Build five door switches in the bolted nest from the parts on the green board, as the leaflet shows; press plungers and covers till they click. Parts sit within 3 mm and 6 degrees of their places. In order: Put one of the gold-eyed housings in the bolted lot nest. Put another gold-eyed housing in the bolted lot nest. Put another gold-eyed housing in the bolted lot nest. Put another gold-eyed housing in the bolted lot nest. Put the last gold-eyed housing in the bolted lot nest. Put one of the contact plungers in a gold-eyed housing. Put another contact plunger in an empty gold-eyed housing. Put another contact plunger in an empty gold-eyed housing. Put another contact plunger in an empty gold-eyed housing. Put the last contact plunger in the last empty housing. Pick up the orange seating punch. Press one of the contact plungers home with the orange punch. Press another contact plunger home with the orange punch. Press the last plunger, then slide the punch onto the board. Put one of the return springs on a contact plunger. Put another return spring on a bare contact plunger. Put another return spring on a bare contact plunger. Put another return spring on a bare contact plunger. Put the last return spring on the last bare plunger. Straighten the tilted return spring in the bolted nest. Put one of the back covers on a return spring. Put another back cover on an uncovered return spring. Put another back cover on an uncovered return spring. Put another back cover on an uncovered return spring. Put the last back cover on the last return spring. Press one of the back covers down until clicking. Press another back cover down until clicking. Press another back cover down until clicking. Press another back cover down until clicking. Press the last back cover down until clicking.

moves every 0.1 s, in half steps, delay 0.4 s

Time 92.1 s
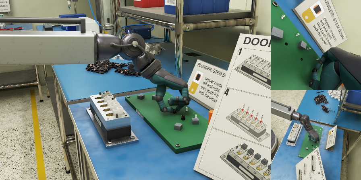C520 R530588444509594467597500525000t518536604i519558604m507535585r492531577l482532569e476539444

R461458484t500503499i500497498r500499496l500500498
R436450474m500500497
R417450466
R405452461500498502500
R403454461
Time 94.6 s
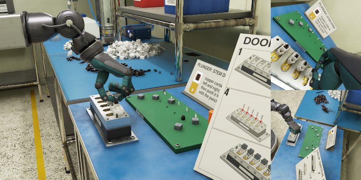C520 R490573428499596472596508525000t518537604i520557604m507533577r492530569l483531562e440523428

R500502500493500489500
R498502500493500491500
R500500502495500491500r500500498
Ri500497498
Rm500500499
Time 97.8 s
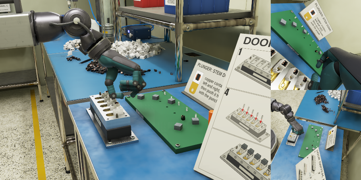C520 R500571428507594468597502525004t517532604i518564604m506536586r491531578l482532570e446523430

R584534506
R562530504
R536524503500498498500
R516512502
hold
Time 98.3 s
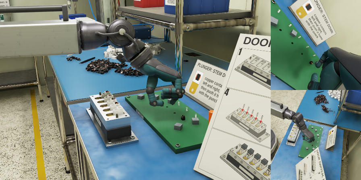C520 R526579431508594467596501528004t518532604i518564604m507536587r491531578l482532570e472530433

hold
hold
R500506500500504500500
R500512500500508500500
R500518500500508500500
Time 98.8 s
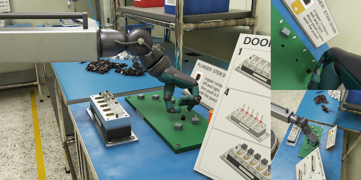C520 R535583432510594467596500529004t518532604i518564604m507536587r491531578l482532570e480534433

R500518500
R500516498500502500500
R500512498
R500508498
R500506500t500502500i500499500
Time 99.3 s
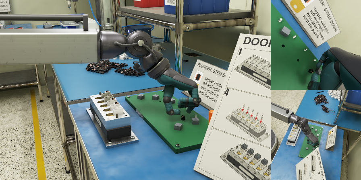C520 R535585432509594467597500526004t518532604i518564604m507536587r491531578l482532570e480536434

Rt500505500i500496500
R502500500
Ri501495499
hold
Rt500501500
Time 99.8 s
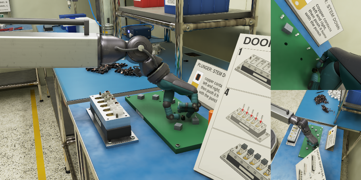C520 R535588432508594467597500525004t518532604i518564604m507536587r491531578l482532570e480539434

Rt500502500
Rt500499500
Rt500500498i500497498m500499498r500499497l501500498
Rm500498496r500499496l501499496
Rt500502499i500496499m500498496r500499496l502499496
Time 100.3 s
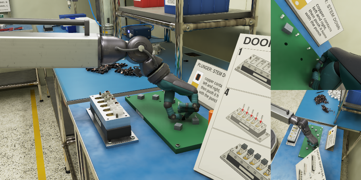C520 R535588432508594467597500525000t517537604i519559604m507536587r491531578l482532570e480539434

R500492500m500498496r500499496l501499496
R500484500t500502499m500498496r500499496l501499496
R500480500t501503499i501497498m500499496r500499496l501500497
R496480498500498500500m500499496r500499496
R480470494498486500500t500501499i500497498r500500497
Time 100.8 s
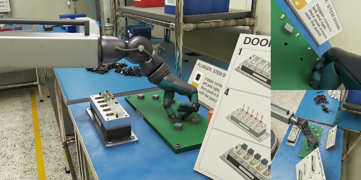C520 R535588432508594467597500525000t517537603i519557603m507535583r492530575l482531567e480539434

R461458490498470500500t500501499i500498499m500501500r500501499l500500502
R439454486500444500500m500501502r500501500
R427458483502422502500t499500500m500501503r500501502l500501504
R426462479500412502500i500498499m500501503
R430466479500408502500m500501503r500500502l500501503
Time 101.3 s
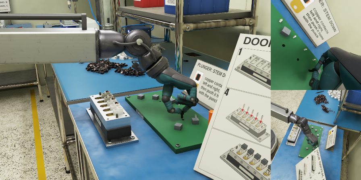C520 R533583431510594467596500528000t518537604i519556603m507533578r492529570l483531562e478534433

R434470480500408502500
R434470480502408502500t500501499l500500502
R430480479502408504500
R426492479500410504500
R431500481500426504500
